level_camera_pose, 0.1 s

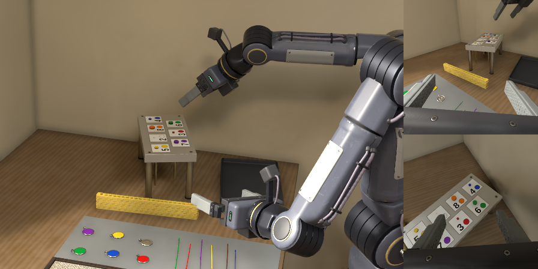R 14 546 1537, -60 71 38, 53 -1 85, 80. L 76 620 1163, -53 17 83, 85 15 51, 110. Camera 760, 2 39 92, 100 -6 0
R503636634440571538553499585080 L519655541447517583585515551110

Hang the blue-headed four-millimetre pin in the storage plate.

hold
